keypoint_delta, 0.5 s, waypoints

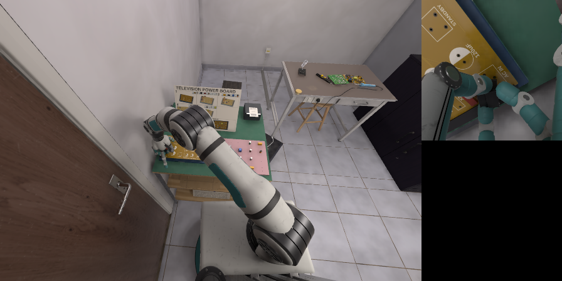R -277 836 507, 0 100 0, -100 0 8, 19, tips 0 -13 141, 100 -32 140, 13 2 140, -21 16 148, -89 -29 145. Base. Camera 896, 0 82 58, 100 0 0

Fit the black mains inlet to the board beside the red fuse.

R496507495487499508518500503t500511494i500500500m491503500r521478483l500500500 B500500500
